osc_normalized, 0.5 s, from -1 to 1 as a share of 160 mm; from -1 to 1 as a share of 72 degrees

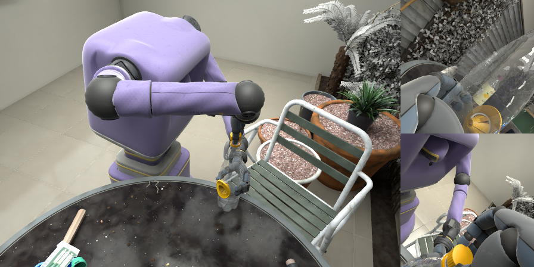R 510 -280 1029, 0 1 -100, -18 98 1, 22, tips 18 18 105, 26 55 107, 7 55 107. L 504 -288 831, -35 -93 -7, -93 35 -1, 58, tips 17 -5 106, 26 -79 107, 7 -79 107. Camera 651 -874 1515, -30 72 -63, 92 40 2

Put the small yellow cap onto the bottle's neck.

[0.001, 0.005, -0.079, 0.000, 0.000, 0.000, 0.84, 0.000, 0.000, 0.000, 0.000, 0.000, 0.000, 0.000, 0.000, 0.000, -0.002, 0.000, 0.001, 0.000, 0.000, 0.000, -0.05, 0.000, 0.000, 0.000, 0.000, 0.000, 0.000, 0.000, 0.000, 0.000]
